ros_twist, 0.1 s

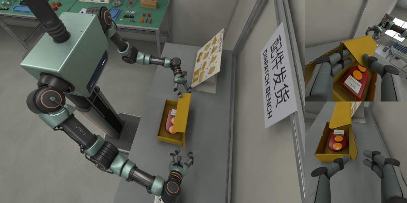R 599 -227 222, 14 81 -57, 98 -4 18, 33, tips 0 -25 145, 12 24 147, -12 24 147. L 548 121 222, 41 -90 -14, -83 -43 34, 23, tips 0 23 145, 12 -18 146, -12 -16 145. Base. Camera 551 -391 1076, -19 44 -88, 96 25 -9

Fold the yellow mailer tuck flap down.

right_twist: {linear: {x: 0.000, y: 0.000, z: 0.000}, angular: {x: 0.00, y: 0.00, z: 0.00}}
right_gripper: {position: 0.033}
right_thumb: {thumb_x: 0.000, thumb_y: 0.000, thumb_z: 0.000}
right_index: {index_x: 0.000, index_y: 0.000, index_z: 0.000}
right_middle: {middle_x: 0.000, middle_y: 0.000, middle_z: 0.000}
left_twist: {linear: {x: 0.001, y: 0.004, z: 0.005}, angular: {x: -0.04, y: 0.11, z: -0.01}}
left_gripper: {position: 0.020}
left_thumb: {thumb_x: 0.000, thumb_y: 0.000, thumb_z: 0.000}
left_index: {index_x: 0.000, index_y: -0.010, index_z: 0.001}
left_middle: {middle_x: 0.000, middle_y: 0.000, middle_z: 0.000}
cmd_vel: {linear: {x: 0.000, y: 0.000}, angular: {z: 0.00}}
